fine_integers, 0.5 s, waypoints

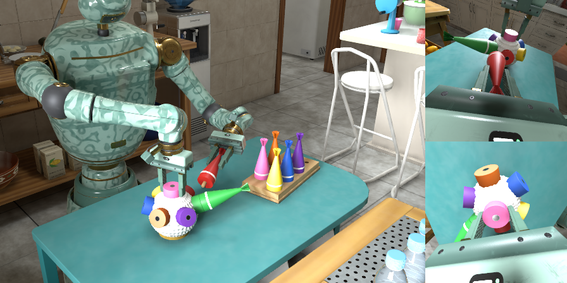R 604 -51 140, 0 0 -100, -90 -43 0, 50. L 550 141 137, 43 -82 -36, -89 -46 -2, 31. Base. Camera 1556 -628 803, -72 54 -42, 60 80 0
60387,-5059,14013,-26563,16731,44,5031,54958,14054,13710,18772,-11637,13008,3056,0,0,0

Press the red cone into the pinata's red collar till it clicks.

60446,-5155,13259,-26580,16749,84,4400,52213,11319,13159,18679,-11733,12821,2847,-3,-2,2
